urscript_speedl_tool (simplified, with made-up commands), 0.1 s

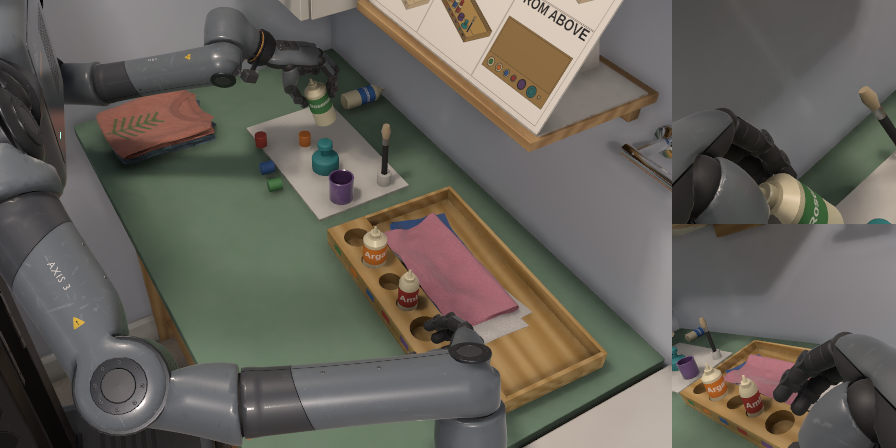R 103 813 619, -50 64 59, 71 -8 70, 50, tips 16 14 124, 27 80 124, 6 80 125, -16 80 121. L -44 831 1230, 28 95 11, -90 30 -32, 37, tips 17 -20 123, 26 -73 124, 6 -73 125, -14 -42 56. Camera 991, -1 69 72, 100 1 0

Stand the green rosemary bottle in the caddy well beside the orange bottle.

right: speedl(in_tool([0.000, 0.000, 0.000, 0.00, 0.00, 0.00]), a=5)
right: rq_move(122)
right: set_thumb([0.000, 0.000, 0.000])
right: set_index([0.000, 0.000, 0.000])
right: set_middle([0.000, 0.000, 0.000])
right: set_ring([0.000, 0.000, 0.000])
left: speedl(in_tool([0.131, 0.034, -0.008, -0.11, 0.02, 0.07]), a=5)
left: rq_move(197)
left: set_thumb([0.000, 0.000, 0.000])
left: set_index([0.000, 0.000, 0.000])
left: set_middle([0.000, 0.000, 0.000])
left: set_ring([0.000, 0.000, 0.000])
